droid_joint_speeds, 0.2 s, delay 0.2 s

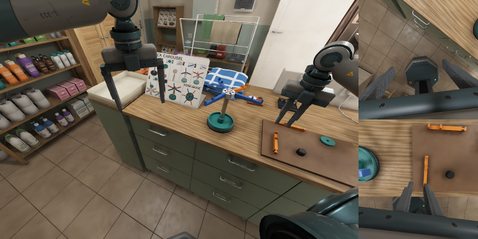R joints -8 83 31 118 -86 112 -102, 391 -561 159, 1 0 -100, -79 -61 -1, 28. L joints 113 14 -86 97 -67 97 -95, 522 -17 285, 0 0 -100, 0 -100 0, 128. Torso joints 689. Base. Camera 134 -28 541, 71 -22 -67, -30 -96 0

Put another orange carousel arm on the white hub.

[-0.35, -0.10, 0.09, 0.03, -0.17, -0.20, -0.17, 0.78, -0.01, 0.00, -0.01, 0.01, -0.01, -0.01, 0.00, 0.00, 0.007, 0.000, 0.000, 0.00]
